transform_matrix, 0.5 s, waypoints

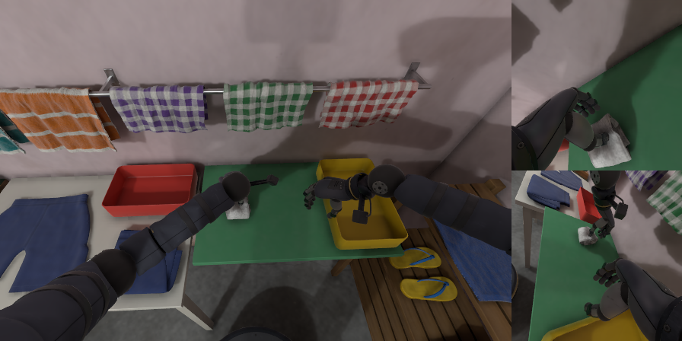R 479 -190 933, -1 0 -100, 54 84 0, 47, tips 15 16 125, 21 78 125, 4 78 125, -12 78 122, -28 81 109. L 573 57 871, 1 0 -100, -98 -22 -1, 47, tips 15 -16 124, 21 -77 125, 4 -77 125, -13 -77 122, -28 -79 110. Base. Head 0 50. Camera 127 0 1534, 64 0 -77, 0 -100 0
right matrix: -0.844 0.536 -0.007 0.479 0.536 0.844 0.002 -0.190 0.007 -0.002 -1.000 0.933; gripper: 0.047; thumb: 0.015 0.016 0.125; index: 0.021 0.078 0.125; middle: 0.004 0.078 0.125; ring: -0.012 0.078 0.122; little: -0.028 0.081 0.109
left matrix: 0.217 -0.976 0.008 0.573 -0.976 -0.217 0.002 0.057 -0.001 -0.008 -1.000 0.871; gripper: 0.047; thumb: 0.015 -0.016 0.124; index: 0.021 -0.077 0.125; middle: 0.004 -0.077 0.125; ring: -0.013 -0.077 0.122; little: -0.028 -0.079 0.110
base: 0.000 0.000 0.000
head: 0.000 0.874

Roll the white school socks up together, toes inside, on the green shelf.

right matrix: -0.844 0.536 -0.007 0.479 0.536 0.844 0.002 -0.189 0.007 -0.002 -1.000 0.933; middle: 0.004 0.079 0.125; ring: -0.012 0.079 0.122; little: -0.028 0.080 0.109
left matrix: 0.219 -0.975 0.049 0.571 -0.976 -0.219 0.012 0.057 -0.001 -0.050 -0.999 0.898; gripper: 0.054; thumb: 0.015 -0.013 0.124; index: 0.021 -0.081 0.125; middle: 0.004 -0.081 0.125; ring: -0.013 -0.082 0.122; little: -0.028 -0.085 0.110
head: 0.002 0.874
